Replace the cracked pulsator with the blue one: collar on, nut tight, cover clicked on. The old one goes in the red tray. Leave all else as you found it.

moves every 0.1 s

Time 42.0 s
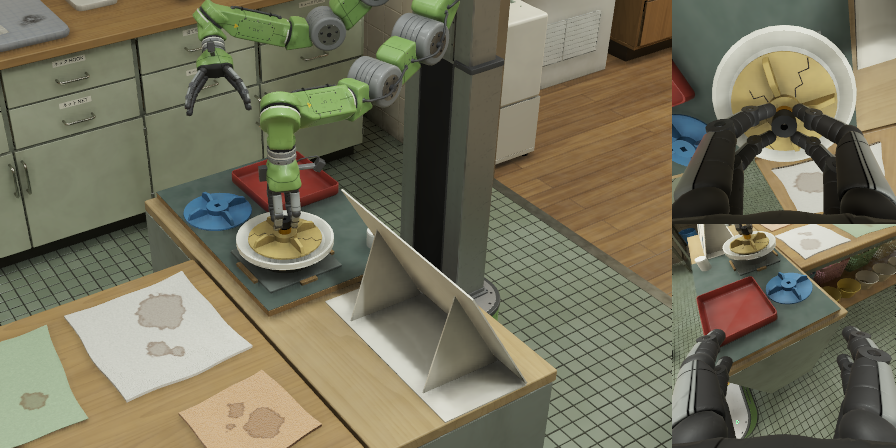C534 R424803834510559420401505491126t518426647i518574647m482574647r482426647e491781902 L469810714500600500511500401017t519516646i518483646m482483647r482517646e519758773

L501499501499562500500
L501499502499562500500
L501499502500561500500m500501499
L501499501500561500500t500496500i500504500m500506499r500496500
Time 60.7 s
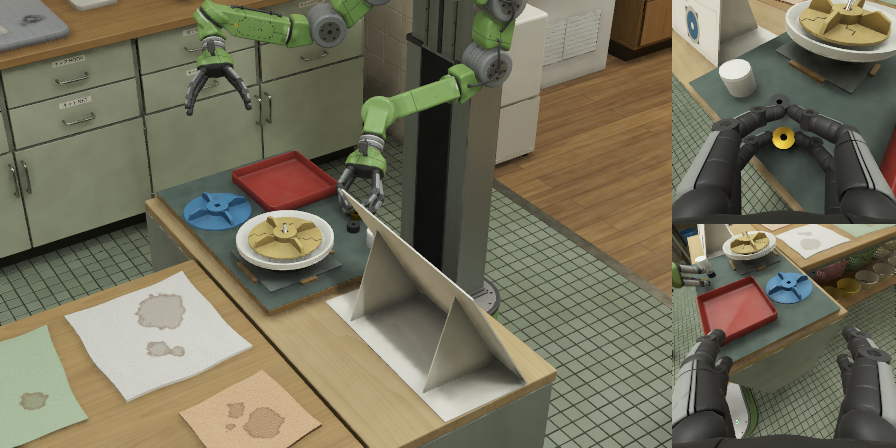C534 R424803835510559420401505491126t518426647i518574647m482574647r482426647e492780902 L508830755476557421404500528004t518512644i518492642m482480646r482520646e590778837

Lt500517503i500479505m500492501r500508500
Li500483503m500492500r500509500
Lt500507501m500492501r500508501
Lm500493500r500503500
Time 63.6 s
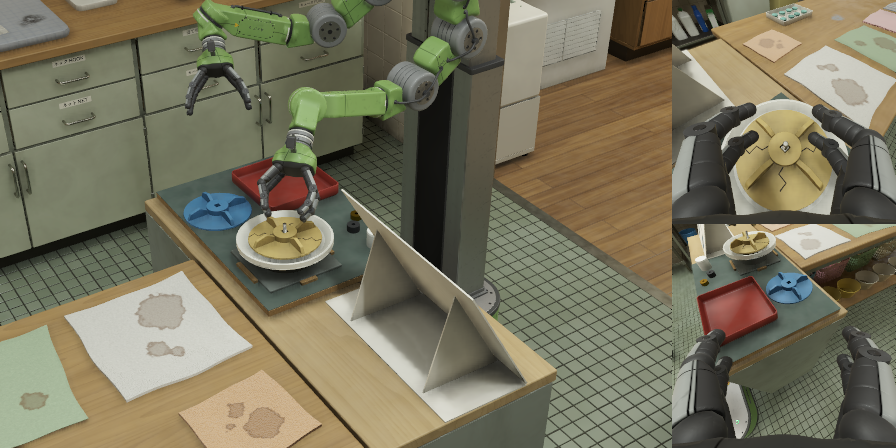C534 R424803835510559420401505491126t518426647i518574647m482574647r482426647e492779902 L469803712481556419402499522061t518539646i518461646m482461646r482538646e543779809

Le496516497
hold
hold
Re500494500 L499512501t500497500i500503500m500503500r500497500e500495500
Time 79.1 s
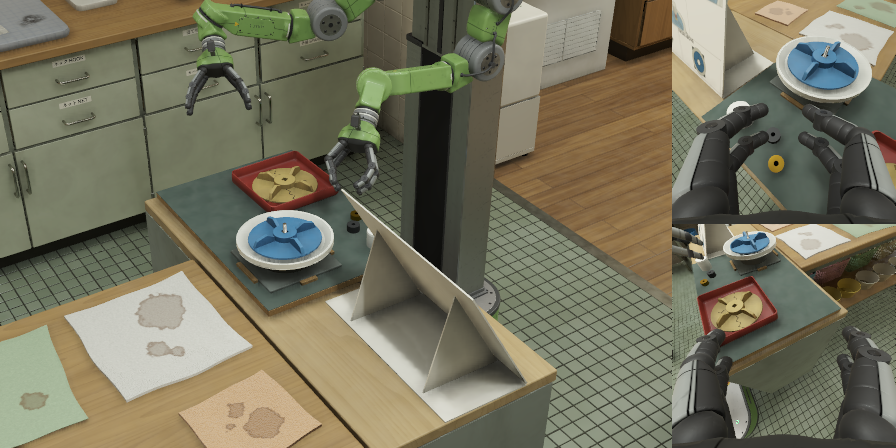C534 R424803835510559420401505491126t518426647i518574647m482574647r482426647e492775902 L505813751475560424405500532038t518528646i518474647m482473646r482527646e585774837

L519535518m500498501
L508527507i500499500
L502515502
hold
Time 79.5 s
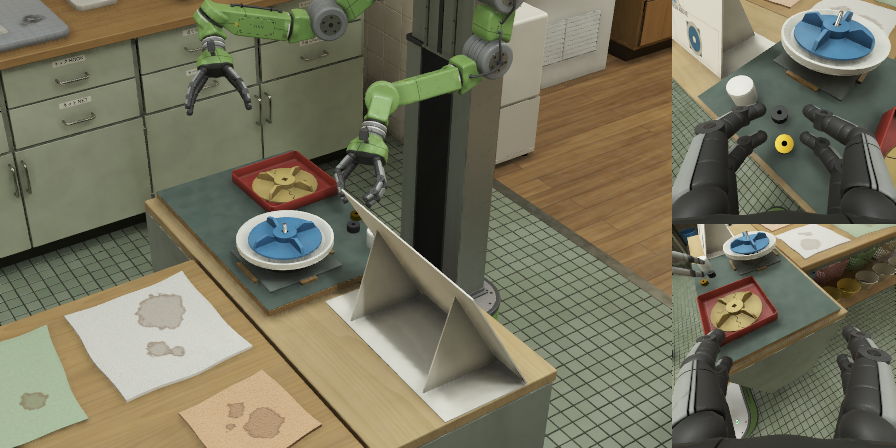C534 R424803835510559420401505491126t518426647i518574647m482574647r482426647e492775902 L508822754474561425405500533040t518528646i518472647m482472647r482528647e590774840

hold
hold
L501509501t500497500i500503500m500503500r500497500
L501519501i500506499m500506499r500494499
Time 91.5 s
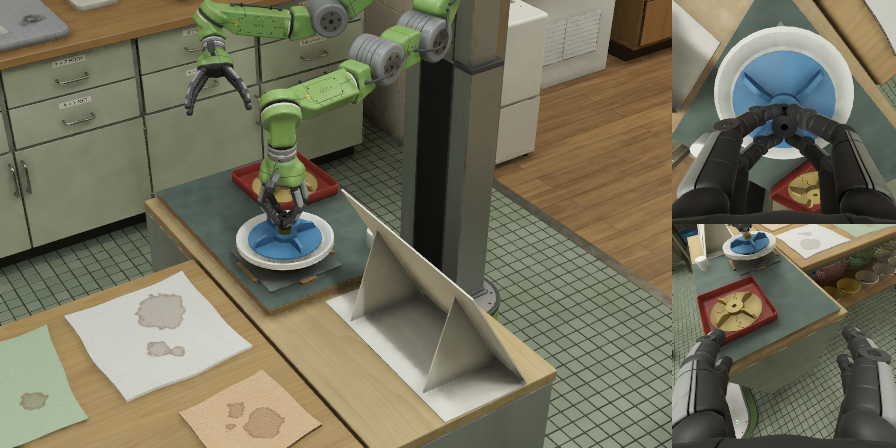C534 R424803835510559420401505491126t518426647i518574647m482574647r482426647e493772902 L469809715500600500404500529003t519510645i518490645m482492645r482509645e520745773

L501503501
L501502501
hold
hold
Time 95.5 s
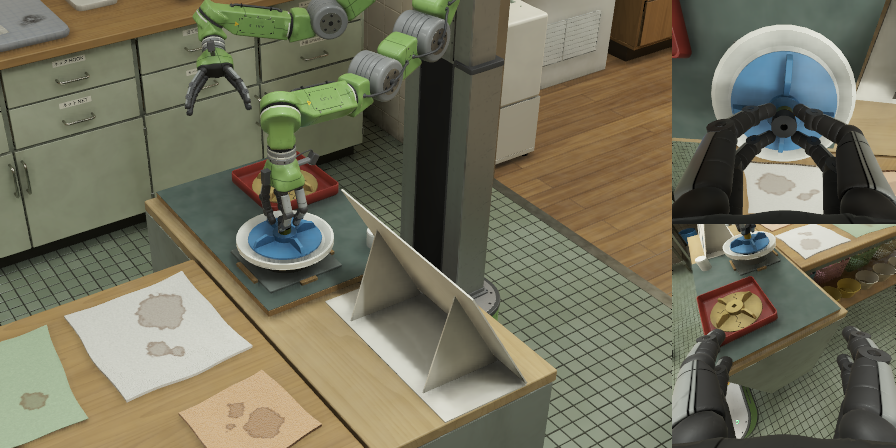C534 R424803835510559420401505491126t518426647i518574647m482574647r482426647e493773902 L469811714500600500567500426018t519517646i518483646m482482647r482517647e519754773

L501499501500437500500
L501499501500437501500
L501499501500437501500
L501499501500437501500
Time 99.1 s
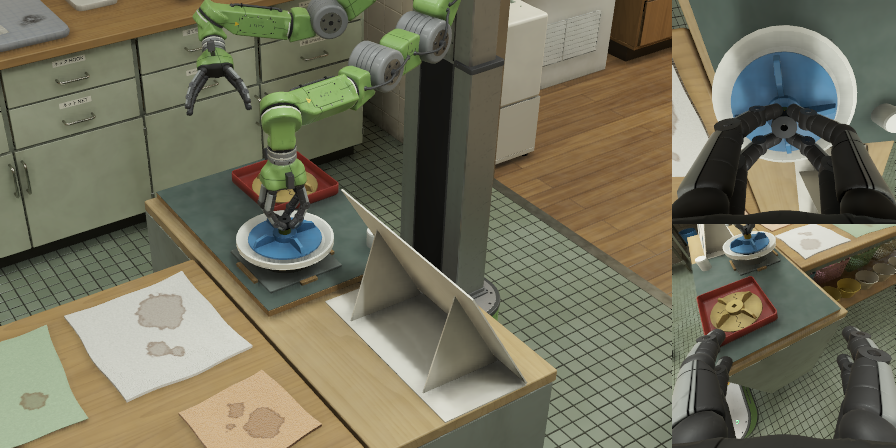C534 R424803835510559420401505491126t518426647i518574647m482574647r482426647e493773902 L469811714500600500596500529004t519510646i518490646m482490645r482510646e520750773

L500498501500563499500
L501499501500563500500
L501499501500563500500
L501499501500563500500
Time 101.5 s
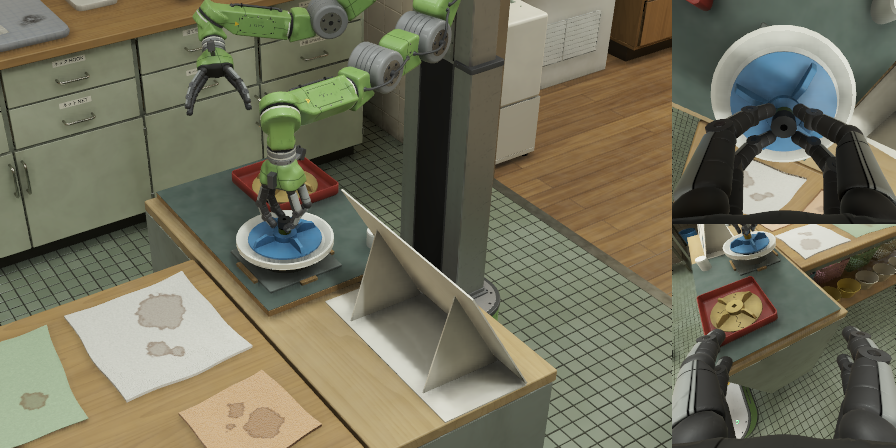C534 R424803835510559420401505491126t518426647i518574647m482574647r482426647e493773902 L469811714500600499592500462018t519517646i518483646m482483647r482517647e519749773

L501500501500437501500
L501499501500437500500
L501499501500437500500
L500499501500437501500
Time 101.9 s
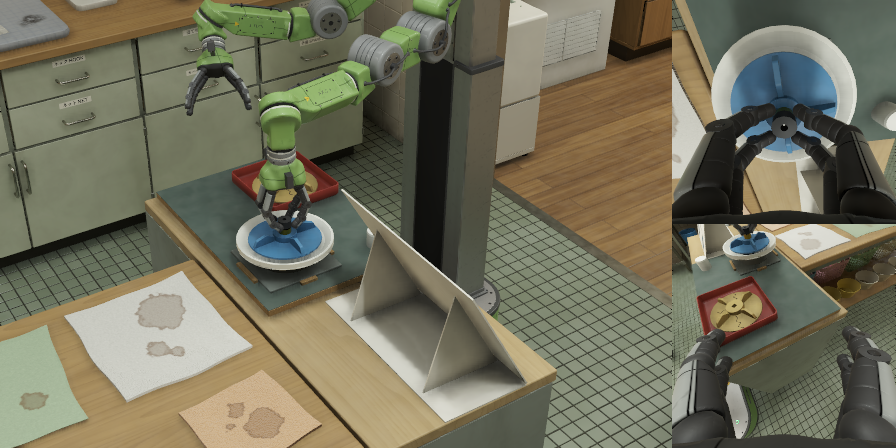C534 R424803835510559420401505491126t518426647i518574647m482574647r482426647e493773902 L469811714500600500588500548018t519517646i518483646m482483647r482517647e519745773

L501499501500437501500
L501499501500437500500
L501498501500437500500
L501499501500437500500
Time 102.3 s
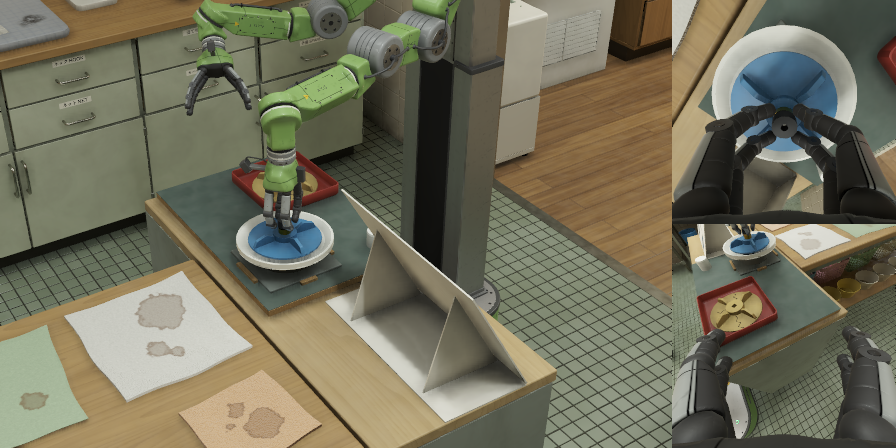C534 R424803835510559420401505491126t518426647i518574647m482574647r482426647e493773902 L469811714500600500518500598018t519517646i518483646m482483647r482517647e519740773

L501499501500437501500
L501499501499437501500
L501499501500437500500
L500499501500437500500t500498500i500502500m500503500r500497500
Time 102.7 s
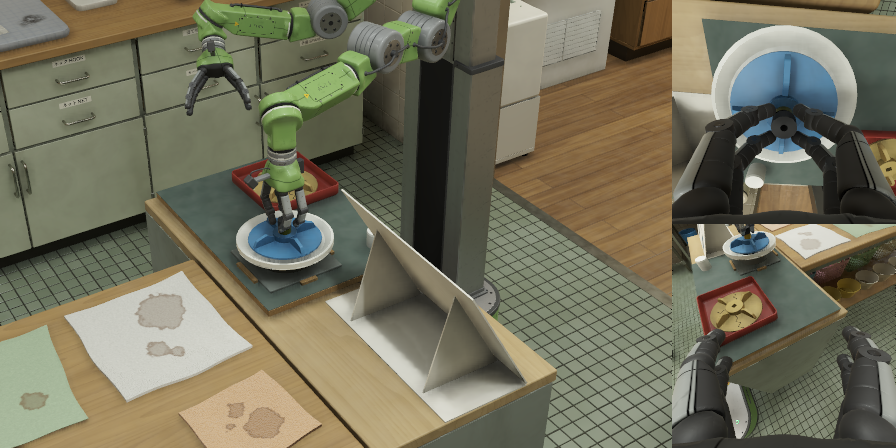C534 R424803835510559420401505491126t518426647i518574647m482574647r482426647e493773902 L469811714500600500435500576018t519517646i518483646m482483647r482517647e519738773

L500498501500437500500t500496500i500504500m500505500r500495500
L501500502500440500500t500496500m500505500r500495500
L501499501500461500500t500496500i500504500m500505500r500495500
Lt500496501i500504501m500501500e501524502
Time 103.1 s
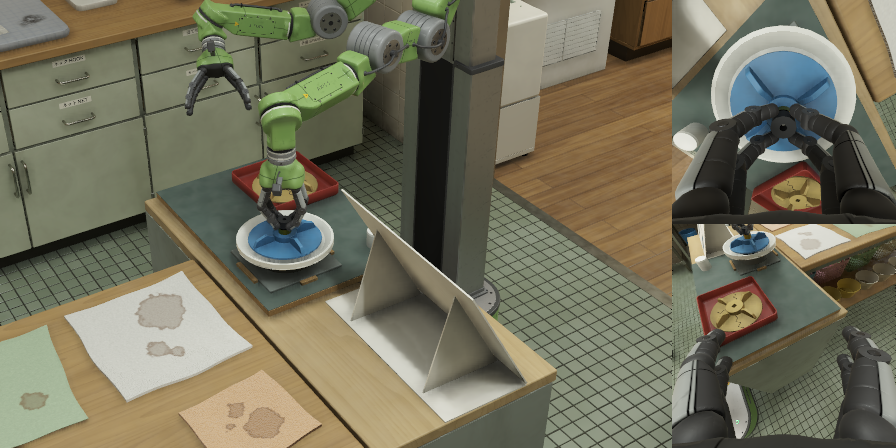C534 R424803835510559420401505491126t518426647i518574647m482574647r482426647e493773902 L469811714500600500400500509010t519513646i518487646m482487647r482512647e519738773

Lt500499500i500501500m500503499r500497499e501524502
L501499501499500500500t500498498i500503498m500506497r500495497
Lt500499498
Lm500505498r500496498
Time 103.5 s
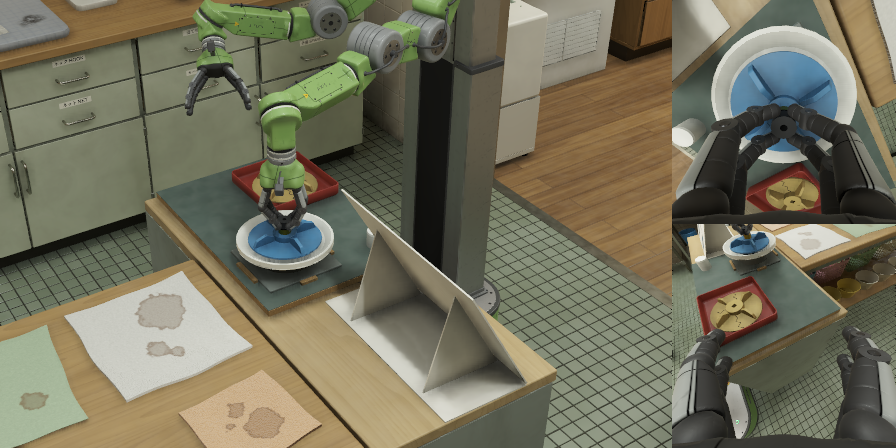C534 R424803835510559420401505491126t518426647i518574647m482574647r482426647e493773902 L469811714500600499400500507007t519511646i518488646m482489646r482511646e519738773

Re499499500 L501498501500504500500e499505499
L500498501500525500500
L501499501500548500500
L501499501500560500500t500499500i500503499r500496499
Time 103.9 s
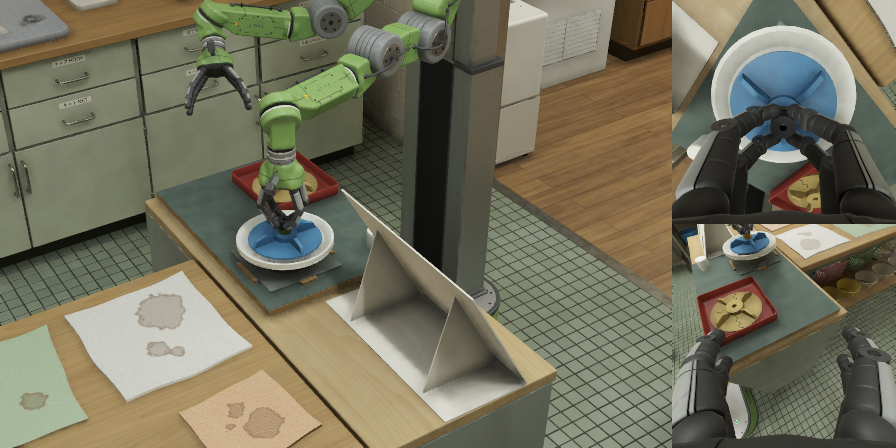C534 R424803835510559420401505491126t518426647i518574647m482574647r482426647e493773902 L469811715500600499408500539006t519511645i518488645m482490646r482510646e519741773

L501499500500563500500t500498500i500504499m500505498r500496499
L500499500500563500500r500495498
L500499500500563500500t500497499i500505498m500505498r500494498
L500499500500563500500m500505498
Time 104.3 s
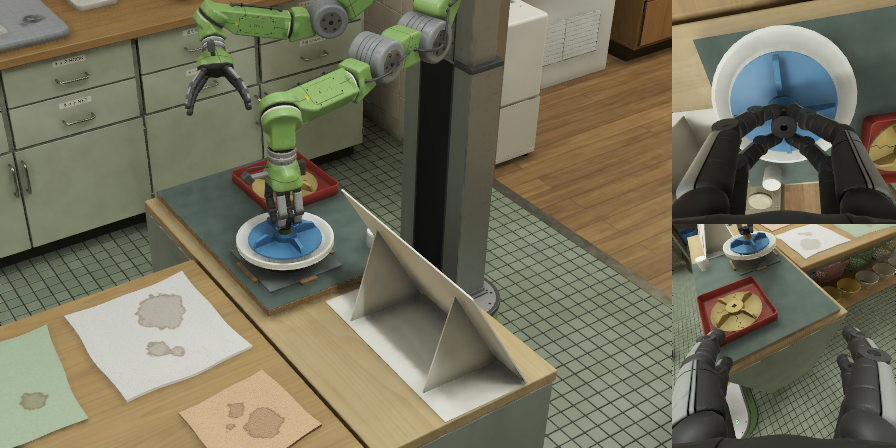C534 R424803835510559420401505491126t518426647i518574647m482574647r482426647e493773902 L469811714500600499472501596004t519510646i518489645m482492646r482509646e519744773

L500499501500563500500
L500499501500563500500i500504499r500495498
L500499501500563500500
L500499501500563500500t499498499
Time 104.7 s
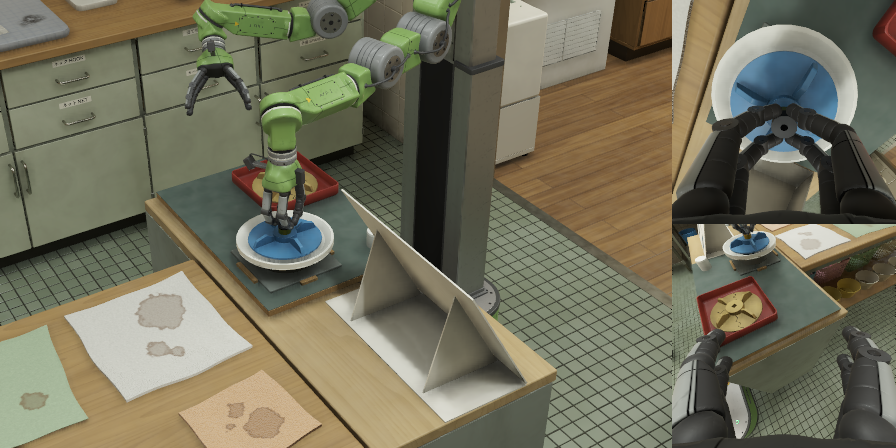C534 R424803835510559420401505491126t518426647i518574647m482574647r482426647e493773902 L469811714500600500557500582004t519510645i518490645m482492645r482509646e520748773

L500499501500564499500
L500499501500564499500
L500499501500563500500
L501499501500563500500
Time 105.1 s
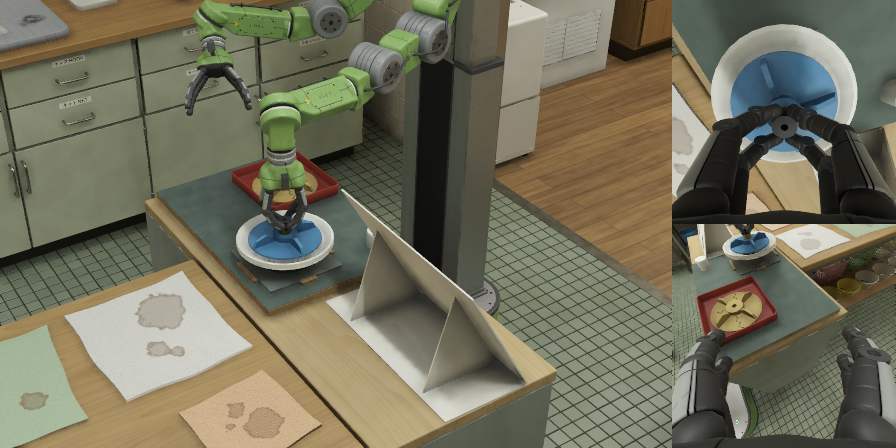C534 R424803835510559420401505491126t518426647i518574647m482574647r482426647e493773902 L469811714500600500600500507004t519510645i518490645m482492645r482509646e519750773

L501499501500563500500
L501499501500563500500
L501499501500563500500
L501499501499563500500
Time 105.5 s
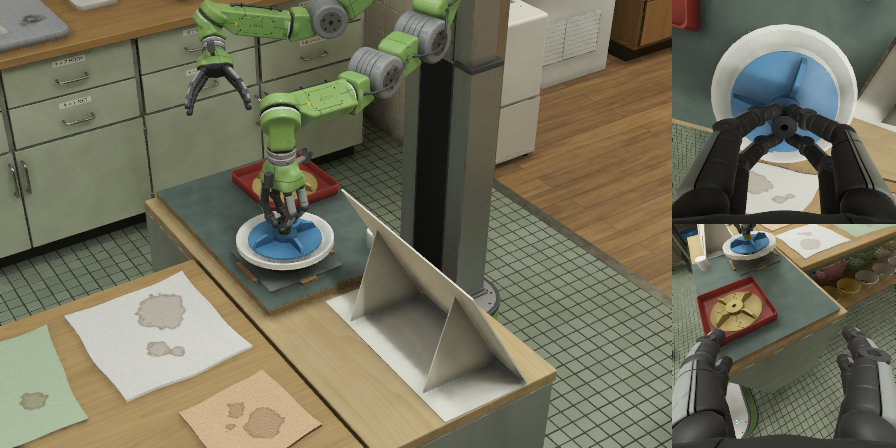C534 R424803835510559420401505491126t518426647i518574647m482574647r482426647e493773902 L469811714500600500576500435004t519510645i518490645m482492645r482509646e519753773

L501499501499563500500
L501499501500563500500
L501499501500563500500
L501499501500564500500
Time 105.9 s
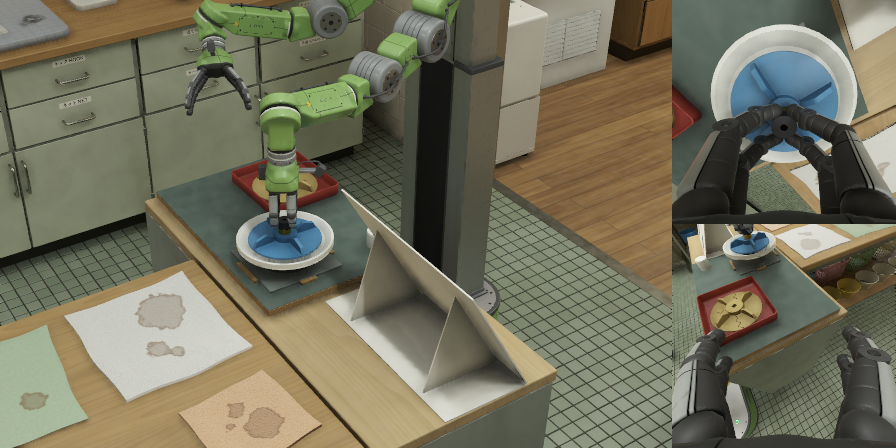C534 R424803835510559420401505491126t518426647i518574647m482574647r482426647e493773902 L469811714500600500487500401004t519510645i518490645m482492645r482509646e519756773

L501499501500564500500
L501499501499563500500t500501500i500501499m500501499r500498499
L501499501499555500500t500504500i500497500m500495500r500504500
L501499501500514500500t500507501i500494501m500492501r500508501
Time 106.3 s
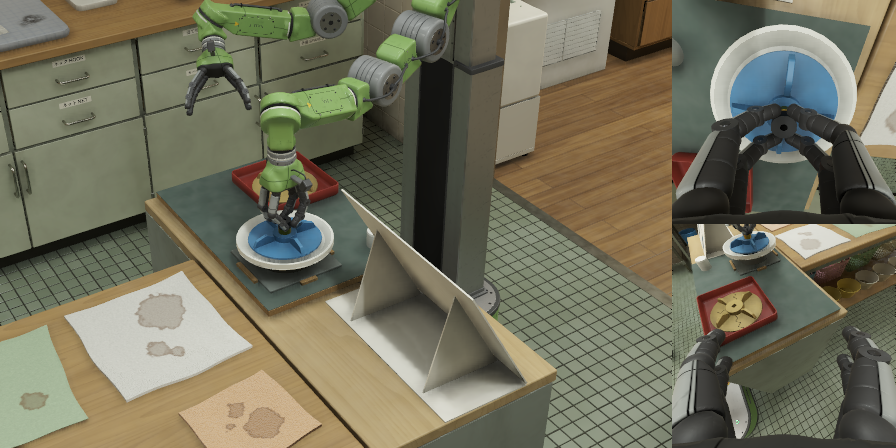C534 R424803835510559420401505491126t518426647i518574647m482574647r482426647e493773902 L469811715500600499416500445006t519511645i518489645m482491645r482510646e519758773

L501499500500468500500i500494501m500491501r500508501
L501499500500442500500t500504501i500495501
L501499501500437501500i500498501m500497501
L501499501500437501500
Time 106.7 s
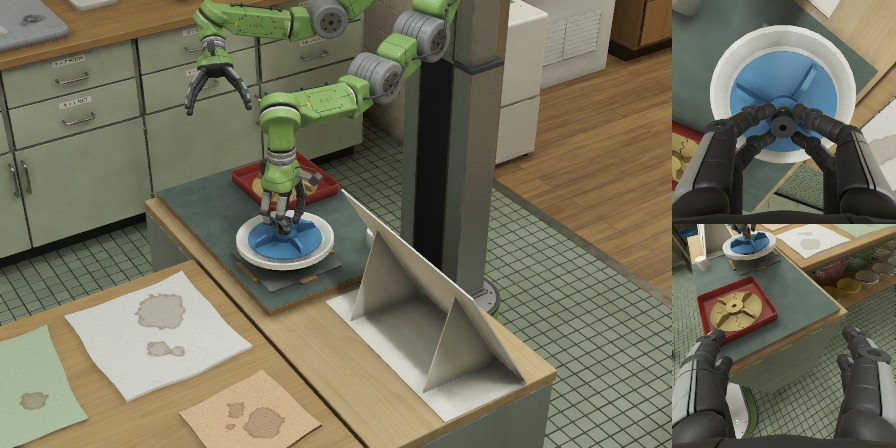C534 R424803835510559420401505491126t518426647i518574647m482574647r482426647e493773902 L469811714500600500463500407018t519517646i518483646m482483646r482517647e519756773

L501500502500437500500m500501500
L500498501500437500500m500501500
L500499501500437500500r500499500
L501499501500437500500
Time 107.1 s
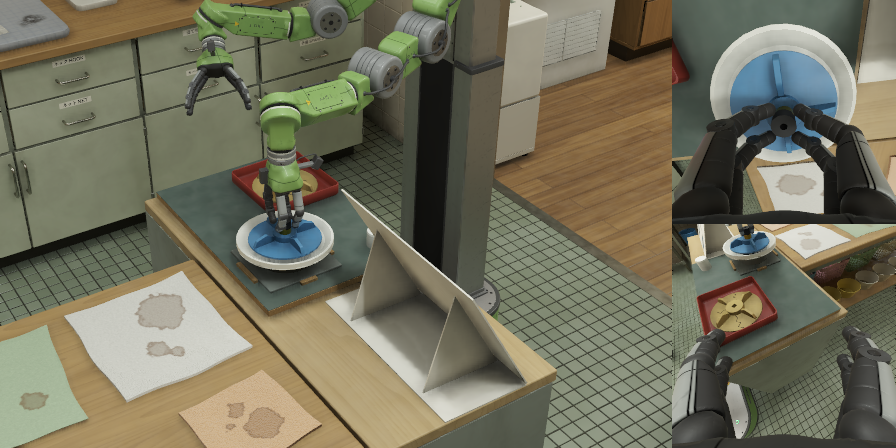C534 R424803835510559420401505491126t518426647i518574647m482574647r482426647e493773902 L469811714500600499539499408019t519517646i518483647m482483647r482518647e519752773

L501499501500437500500
L501499501500437501500
L501499501500437501500
L501499501500437500500
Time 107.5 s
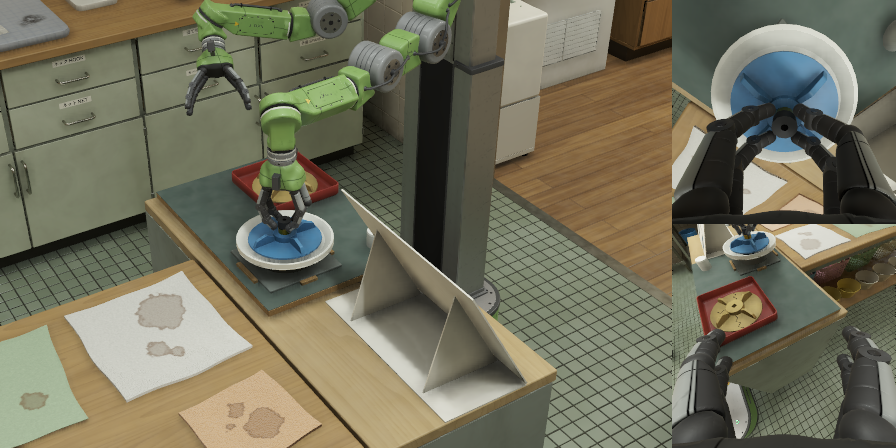C534 R424803835510559420401505491126t518426647i518574647m482574647r482426647e493773902 L469811714500600500599500484019t519517646i518483647m482483647r482517647e519749773

L501499501500437500500
L500499501500437501500
L501499501500437501500
L501498501500437500500
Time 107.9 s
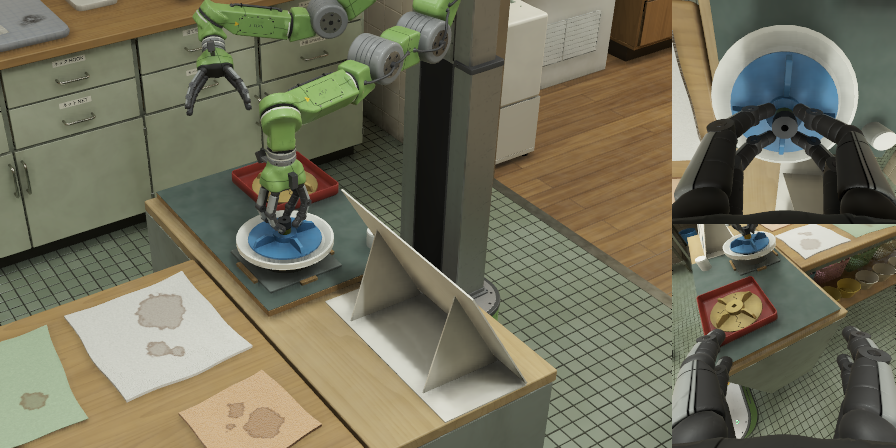C534 R424803835510559420401505491126t518426647i518574647m482574647r482426647e493773902 L469811714500600500575500566019t519517646i518483647m482483647r482517647e519744773

L501499501500437500500
L501499501500437500500
L501499501500437500500
L501499501500437500500
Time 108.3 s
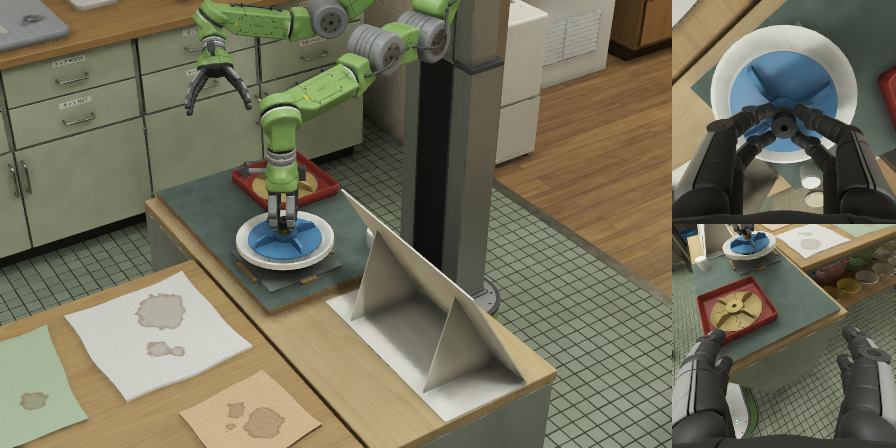C534 R424803835510559420401505491126t518426647i518574647m482574647r482426647e493773902 L469811714500600500495500600019t519517646i518483647m482483647r482517647e519739773

L501498501499437501500
L501499502499437501500
L501499502500437500500t500497500i500504500m500503500r500497500
L500499501500437500500t500495500i500506500m500506500r500495500
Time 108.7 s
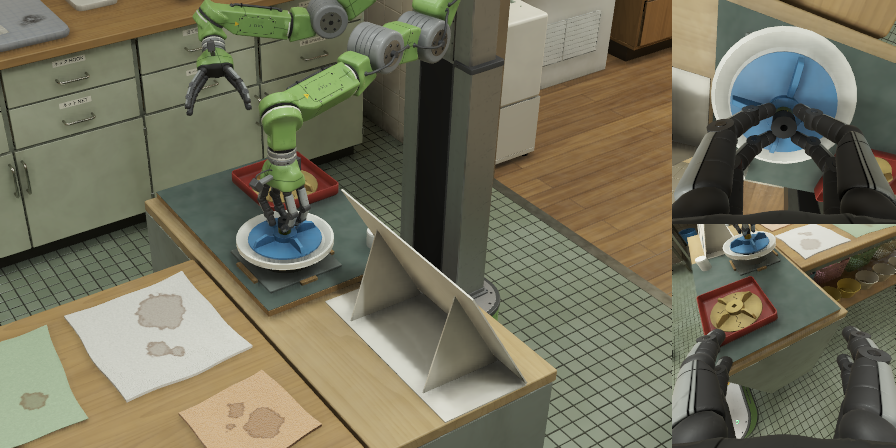C534 R424803835510559420401505491126t518426647i518574647m482574647r482426647e493773902 L469811714500600500419500559017t519517647i518483647m482483647r482516647e519738773

L501499501500441500500i500506500r500495500
L501499501500461500500t500495500i500505500m500505500r500496500
Lt500498499i500505498m500505498r500496498
Lt500497499i500506497m500506497r500495498
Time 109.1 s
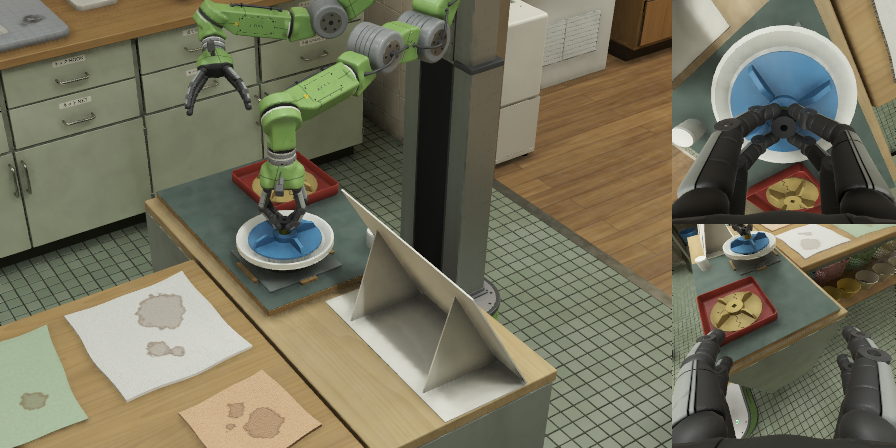C534 R424803835510559420401505491126t518426647i518574647m482574647r482426647e493773902 L469811714500600500400500507007t519512647i518489647m482488647r482512647e519738773

hold
Re499499500 L500499501500504500500t500498499e499506500
L500499501500525500500
L500499501500548500500i500505498m500505498r500495498
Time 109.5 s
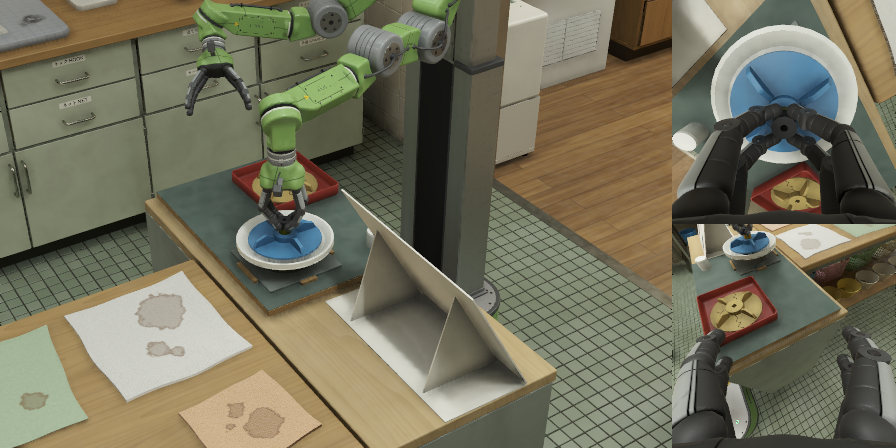C534 R424803835510559420401505491126t518426647i518574647m482574647r482426647e493773902 L469811714500600500402500520004t519510646i518490646m482490646r482511646e519740773

L500498501500560500500
L500499501500562500500
L501499501500563500500
L501498501500564500500
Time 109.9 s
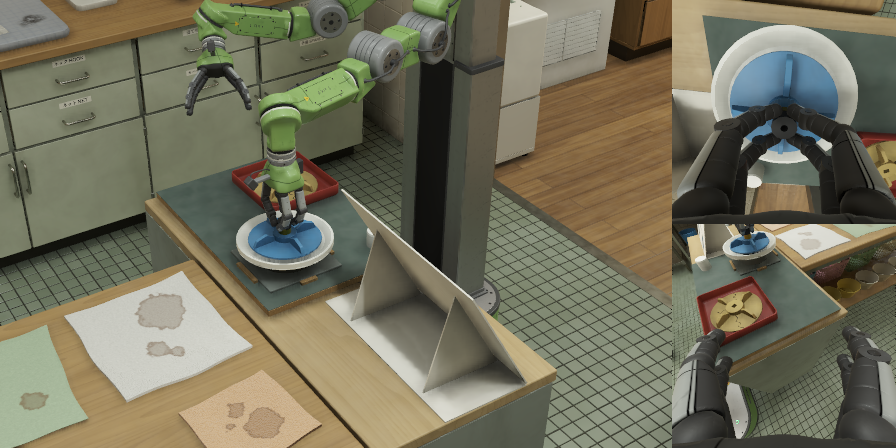C534 R424803835510559420401505491126t518426647i518574647m482574647r482426647e493773902 L469811714500600500451500587004t519510646i518490646m482490646r482511646e519744773

L501499501500564500500
L500499501500563500500
L501498501500563500500
L501498501500563500500
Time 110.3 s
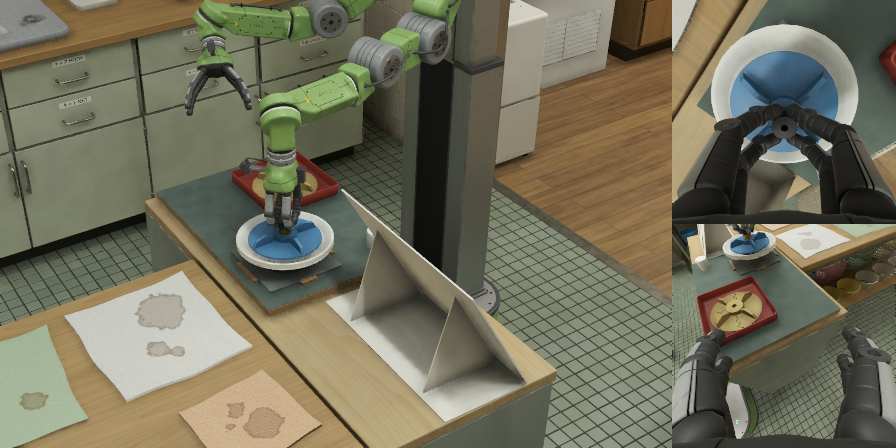C534 R424803835510559420401505491126t518426647i518574647m482574647r482426647e493773902 L469811714500600500537500593004t519511646i518490646m482490646r482511646e519747773

L501499501500563500500
L501499501500563500500
L501499501500563500500
L501499501500564500500
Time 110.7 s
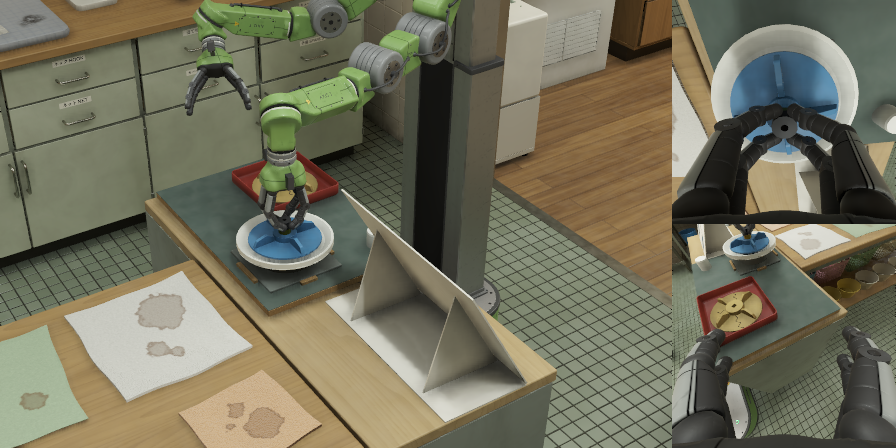C534 R424803835510559420401505491126t518426647i518574647m482574647r482426647e493773902 L469811714500600500595500530004t519511646i518490646m482491646r482511646e519750773

L501499501500564500500
L501499501500563499500
L501499501500563499500
L501499501500563500500
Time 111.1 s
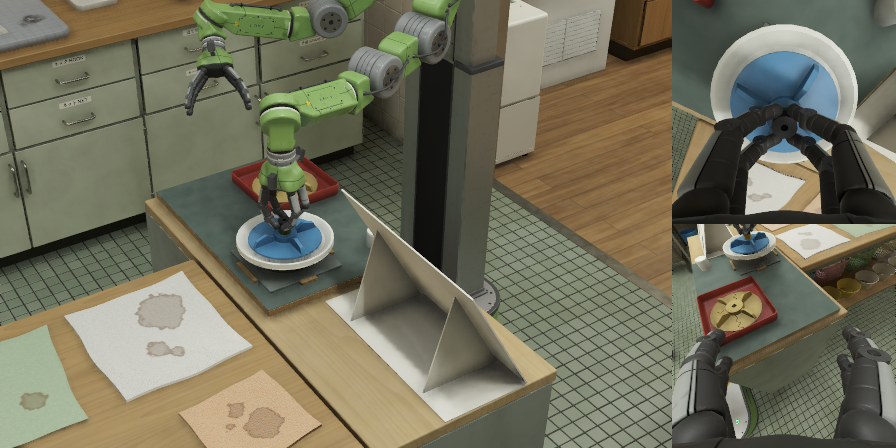C534 R424803835510559420401505491126t518426647i518574647m482574647r482426647e493773902 L469811715500600500583500444004t519511646i518490646m482491646r482511646e519753773

L501498501500563500500
L501499501500563500500
L501499500500564500500
L501498500500563500500
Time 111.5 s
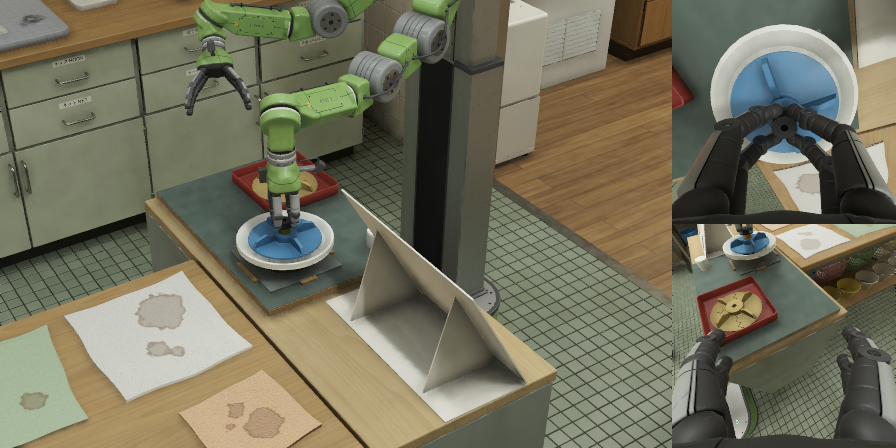C534 R424803835510559420401505491126t518426647i518574647m482574647r482426647e493773902 L469811715500600500508500400004t519510646i518490646m482491645r482511646e519755773

L501499500499563500500
L500499501499563500500
L501499501500563500500t499500500i500502499m500501499r500498499
L500499501500555500500t499504501i500497500m500496500r500503500
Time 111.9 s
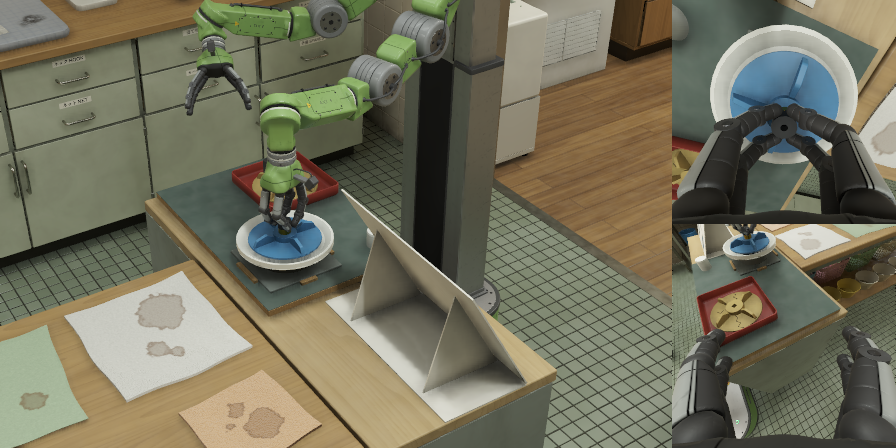C534 R424803835510559420401505491126t518426647i518574647m482574647r482426647e493773902 L469812715500600500428500431004t519510646i518490646m482491646r482510646e519758773

L500499500500514500500t500506501i500494501m500493501r500506501
L501499501500469500500t500506501i500494500m500493501r500506501
L502499501500443500500i500495500m500494501
L501499502500437501500
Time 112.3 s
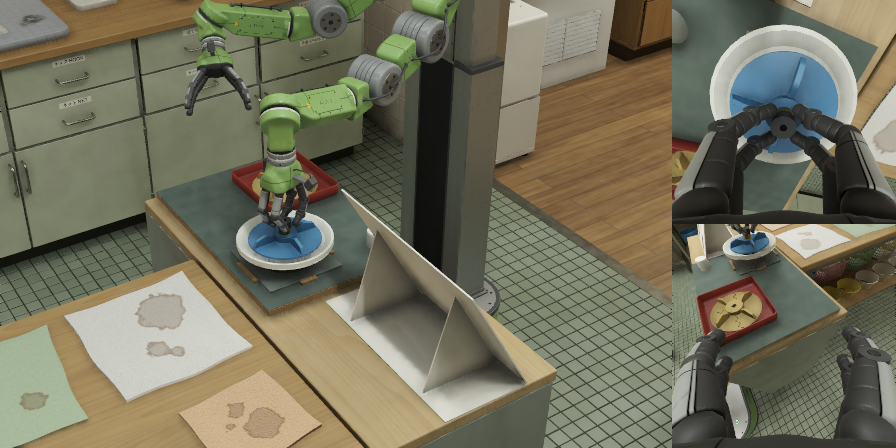C534 R424803835510559420401505491126t518426647i518574647m482574647r482426647e493773902 L469812714500600500443500418017t519517647i518484646m482483646r482516647e519757773

L501499501500436501500i500499500m500499500
L501500501500436500500
L501499501500437500500m500501500
L500498501500438500500
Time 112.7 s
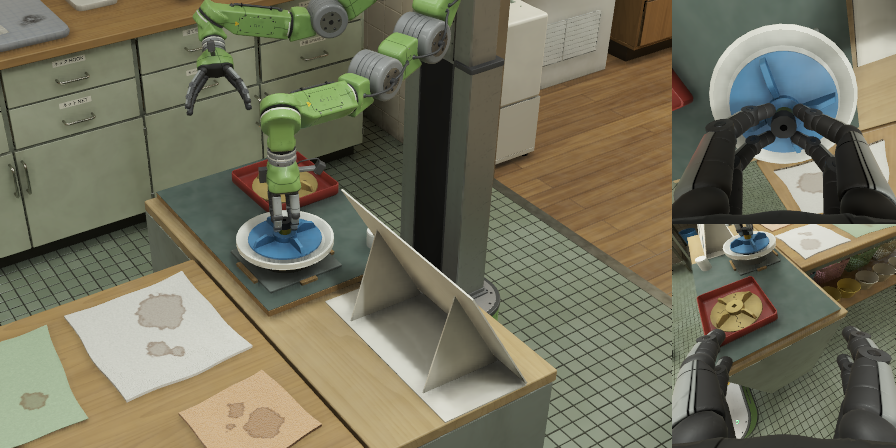C534 R424803835510559420401505491126t518426647i518574647m482574647r482426647e493773902 L469811714500600500529500404018t519517647i518483646m482482646r482517647e519754773

L501499501500437500500
L501499501500437500500
L501500502500437500500
L501499501500437501500
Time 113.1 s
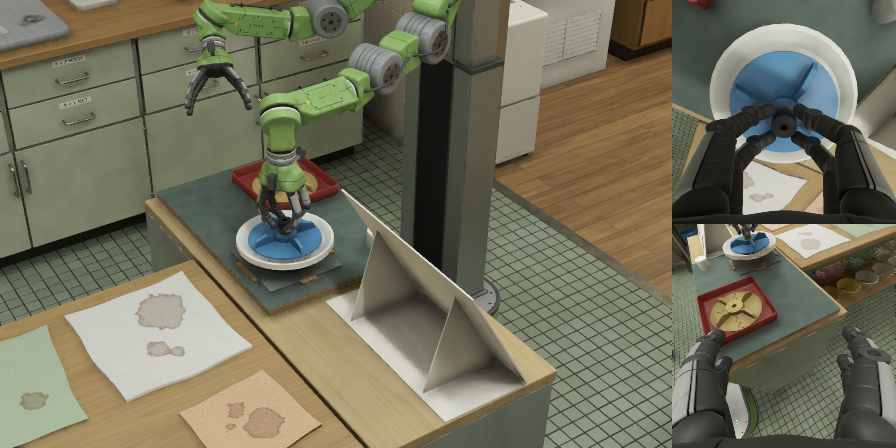C534 R424803835510559420401505491126t518426647i518574647m482574647r482426647e493773902 L469811714500600500592500462018t519517647i518483646m482483647r482517647e519750773

L501499501500437501500
L501499501500436500500
L501499501500436500500
L501498501500437500500
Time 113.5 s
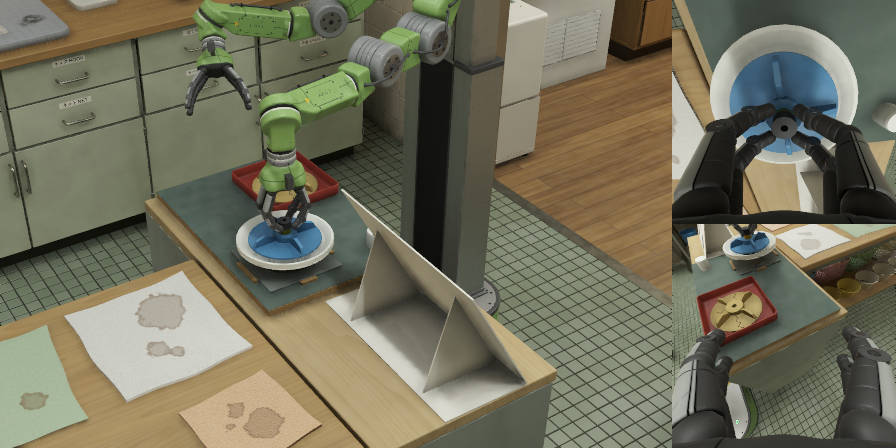C534 R424803835510559420401505491126t518426647i518574647m482574647r482426647e493773902 L469812714500600500592500538018t519517647i518483646m482483647r482517647e519746773

L501498501500437501500
L500499501500437501500
L501500501500437500500
L501499501500437500500
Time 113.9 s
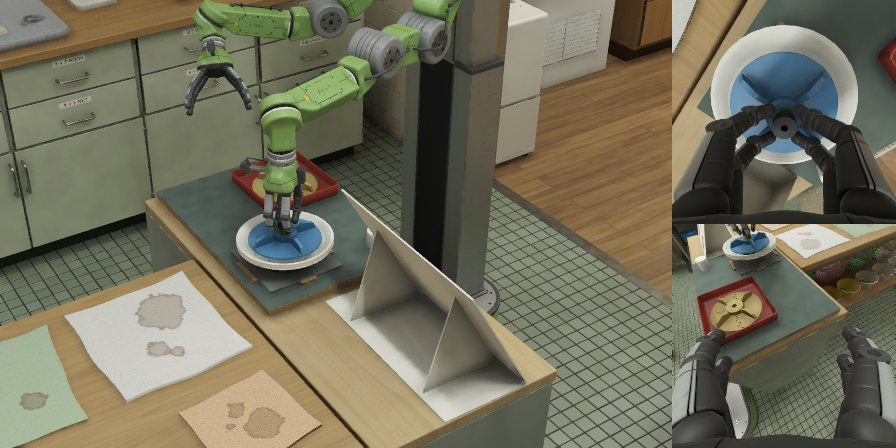C534 R424803835510559420401505491126t518426647i518574647m482574647r482426647e493773902 L469811714500600500528500596018t519517647i518483646m482483647r482517647e519741773

L501499501500437500500
L501498501499437500500
L501499501499437500500
L501499502500437501500t500497500i500502500m500503500r500497500
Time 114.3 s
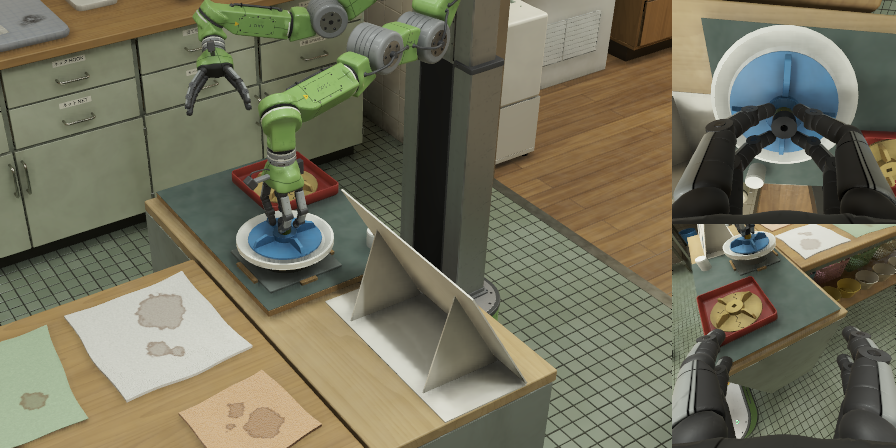C534 R424803835510559420401505491126t518426647i518574647m482574647r482426647e493773902 L469812714500600500435501576018t519517647i518483646m482483647r482517647e519738773

L500499501500437501500t500495500i500504500m500505500r500495500
L501499501500441500500t500495500i500504500m500505500r500495500
L501499501500461500500t500495500i500505500m500505500r500495500
Lt500495500i500505500m500505500r500495500
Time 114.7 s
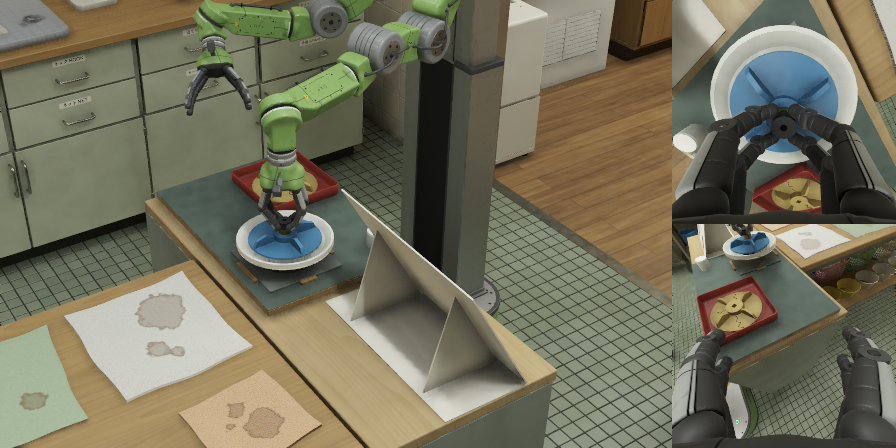C534 R424803835510559420401505491126t518426647i518574647m482574647r482426647e493773902 L469811714500600500401500513010t519512647i518486646m482487647r482512647e519738773

Lt500499500i500505500m500501500r500501500
Lt500497498i500503498m500504498r500496498
Lt500494497i500507497m500509496r500492496
Lt500494497i500505497m500507497r500492497
Re499499500 L500498501500512500500t500493497i500508496m500509496r500490496e499511500
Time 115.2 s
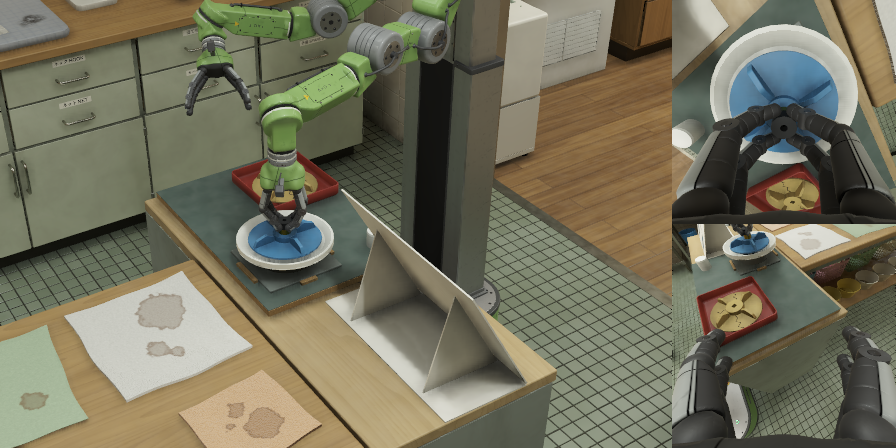C534 R424803835510559420401505491126t518426647i518574647m482574647r482426647e493773902 L469812714500600500400500507004t519510646i518489646m482490646r482510646e519739773

L500498501500534500500t500491496i500512494m500513494r500487494
L501498501500552500500i500512495m500514494r500487494
L501498500499559500500t499492496i500512495m500513494r500487494
L501498500499559500500t499491496i500514494m500515493r500486493
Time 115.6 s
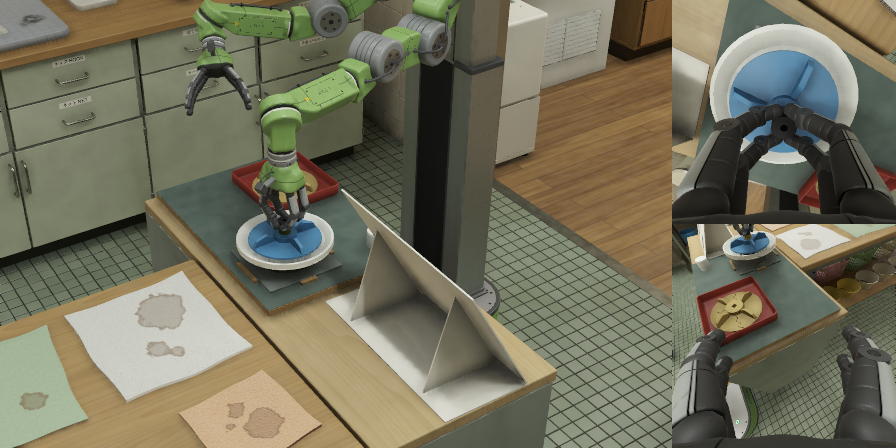C534 R424803835510559420401505491126t518426647i518574647m482574647r482426647e493772902 L469812714500600500423500563000t520507645i518491645m482492645r482507645e519744773

L500498501500559500500t499490495i500515493m500516492r500484492
L500498501500559500500t499489495i500516493m500517492r500483492
L500498501500559500500
L500498501500559500500
